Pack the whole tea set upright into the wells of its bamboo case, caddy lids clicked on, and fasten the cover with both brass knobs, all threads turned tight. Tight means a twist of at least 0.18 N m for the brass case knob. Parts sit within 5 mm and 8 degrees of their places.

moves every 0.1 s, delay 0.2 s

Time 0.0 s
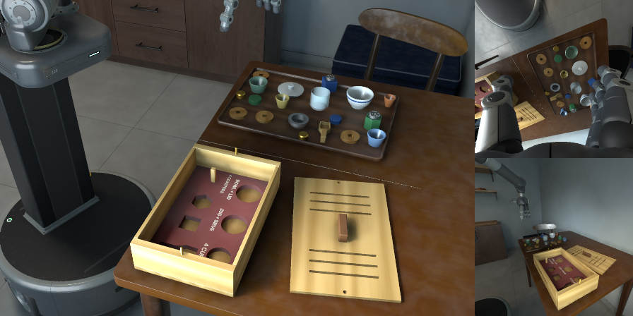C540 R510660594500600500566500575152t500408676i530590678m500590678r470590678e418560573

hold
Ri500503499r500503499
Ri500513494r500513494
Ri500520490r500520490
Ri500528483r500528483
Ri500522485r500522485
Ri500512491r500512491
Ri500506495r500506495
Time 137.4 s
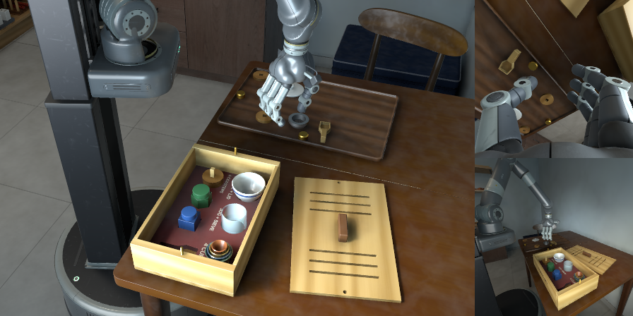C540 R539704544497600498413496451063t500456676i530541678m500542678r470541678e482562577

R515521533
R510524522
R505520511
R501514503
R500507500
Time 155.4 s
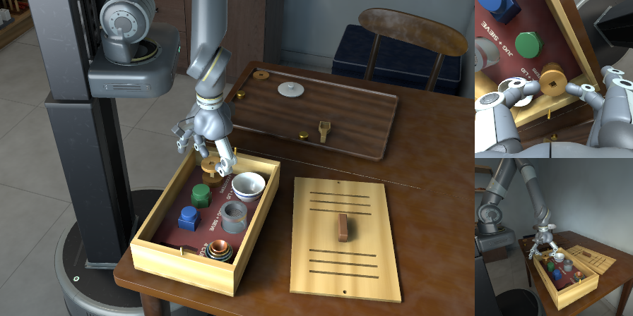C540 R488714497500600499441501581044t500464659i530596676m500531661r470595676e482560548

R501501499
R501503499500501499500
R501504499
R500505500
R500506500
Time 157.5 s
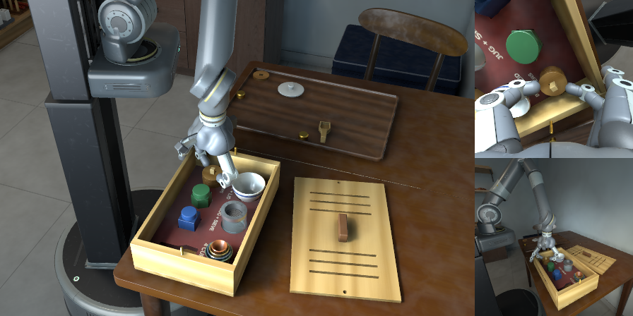C540 R489721496497599510440491579044t500464659i530596676m500531661r470595676e491567539

Rt500498503i500501500m500502500
Rt500496506m500504500
Rt500497505
Rm500504500
Rt500498502m500504500
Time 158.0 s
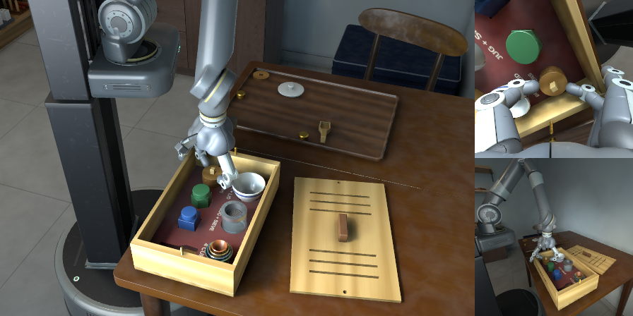C540 R489721496497599510440490579048t500461663i530596676m500532661r470595676e491567539

Rt500499500m500505500
Rt500501500
Rt500502498m500505500
Rt500503497m500505501
Rt500502497m500505501
Rm500506501
R500498501
R500489502m500506501
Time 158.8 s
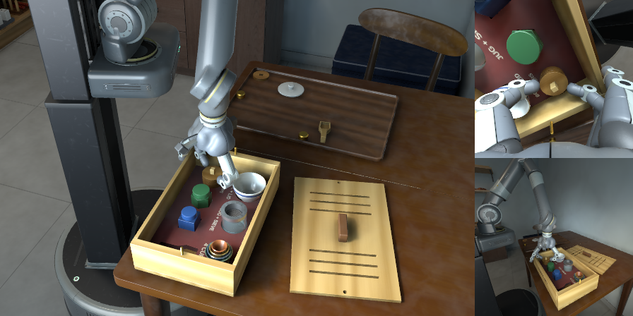C540 R489722496497599510440490579048t500462662i530596676m500534660r470595676e492567539

R501477503500499500500
R507464508500495500500
R515459515499490500500t500499500i500512493m500501503r500512494
R525471528499484501500i500520488m500498503r500520489
R533487541500478501500i500520487m500497502r500520488
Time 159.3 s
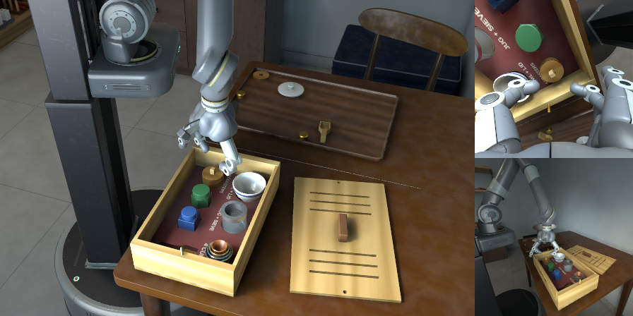C540 R491710499497599510435491576054t500462661i530596676m500539661r470595676e485562546

R537499549500475501500i500516489r500516489
R536504555500474501500i500511491r500512491e497499523
R534506561500474500500i500507494
R532506566500475500500i500503497r500504496
R528506570500475500500i500505496r500502498
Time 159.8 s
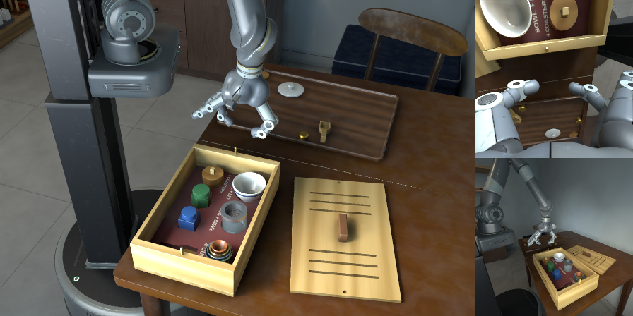C540 R509706524492599506409490541053t500461662i530621660m500537664r470621660e477557562

R524506572500474500500
R519507573501475500500
R515507574501475499500i500501499
R509506572501475499500
R505506570501475500500
